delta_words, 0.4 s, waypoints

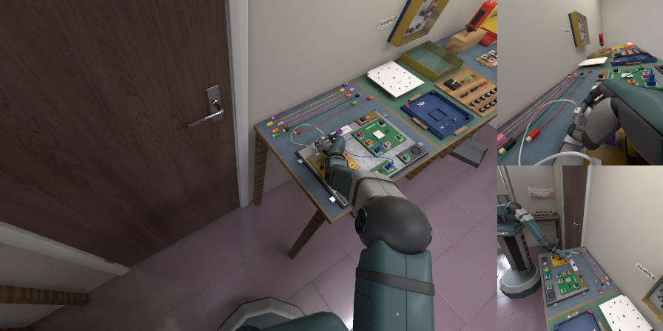R 279 724 563, -40 57 72, 84 -9 54, 2, tips 20 35 107, 18 59 108, 6 45 63. Base. Head 77 58. Camera 743, 0 85 52, 100 0 0

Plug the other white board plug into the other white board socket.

R up 4 tipaway 0 open 5t500496501i500503500m500500500 B500500500 E499500
